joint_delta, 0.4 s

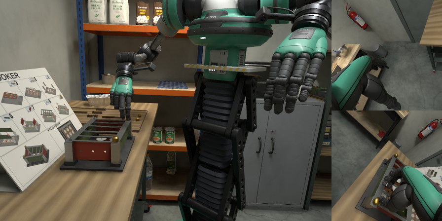R joints -14 48 -15 124 45 -55 -11, 336 -185 973, 1 -2 -100, 74 68 -1, 28, tips 15 25 124, 24 68 126, 7 68 125, -10 40 66, -21 39 59. L joints -13 48 15 130 42 -79 20, 391 337 1114, 0 1 -100, -100 1 0, 96, tips 15 12 123, 21 -106 124, 4 -106 125, -13 -107 122, -28 -104 102. Torso joints 462. Base. Camera 852 445 1191, -74 -63 -24, -66 75 3

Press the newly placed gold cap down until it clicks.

R500496495489500510492501t501500502i500500500m500500500r500500500l500500500 L507502493497499498502500 B500500500
